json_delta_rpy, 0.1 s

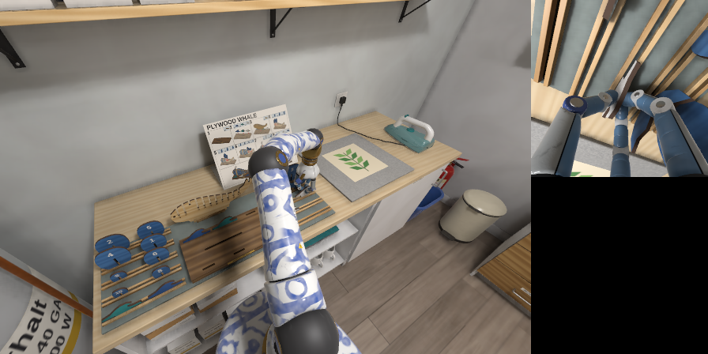R 501 -367 53, -3 0 -100, 100 -2 -3, 1, tips 0 -10 146, 6 6 144, -4 6 144. Base. Camera 13 109 731, 64 -36 -68, -50 -87 0

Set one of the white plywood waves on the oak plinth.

{"arm": {"position": {"x": 0.6, "y": 12.3, "z": 9.9}, "rotation": {"roll": -0.1, "pitch": -1.0, "yaw": 0.0}, "grip": 0.26}}
